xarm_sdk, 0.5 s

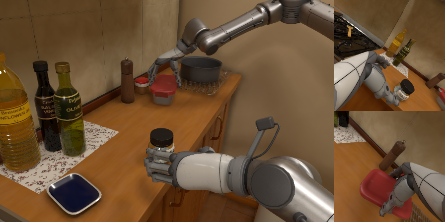R 521 -745 76, -1 0 -100, 87 -49 -1, 94, tips 9 -5 134, 25 106 137, 7 104 135, -11 105 131. L 657 -264 109, -5 -91 -40, -100 5 1, 99, tips 9 7 134, 25 -109 135, 7 -109 135, -12 -110 132. Camera 832 134 429, -31 -84 -46, -95 32 5
right.set_servo_cartesian([520.9, -744.7, 76.4, -179.4, 0.2, 60.4])
right.set_gripper_position(775)
right.move_thumb(9.4, -5.2, 134.4)
right.move_index(25.4, 106.5, 136.7)
right.move_middle(6.7, 104.4, 135.3)
right.move_ring(-11.4, 104.8, 131.5)
left.set_servo_cartesian([656.6, -264.3, 108.9, 179.1, -66.2, -92.3])
left.set_gripper_position(814)
left.move_thumb(9.3, 6.6, 133.7)
left.move_index(24.9, -108.8, 135.0)
left.move_middle(6.9, -109.0, 135.3)
left.move_ring(-11.7, -109.7, 131.6)

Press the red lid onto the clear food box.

right.set_servo_cartesian([520.6, -744.3, 64.8, -179.4, 0.2, 60.4])
right.set_gripper_position(650)
right.move_thumb(10.4, 34.0, 136.4)
right.move_index(24.2, 87.3, 139.7)
right.move_middle(5.9, 91.9, 135.3)
right.move_ring(-11.3, 99.1, 131.9)
left.set_servo_cartesian([656.4, -264.1, 108.9, 179.1, -66.2, -92.3])
left.set_gripper_position(815)
left.move_thumb(9.4, 6.5, 133.7)
left.move_index(24.9, -108.8, 134.9)
left.move_middle(6.9, -108.8, 135.4)
left.move_ring(-11.6, -110.1, 131.7)
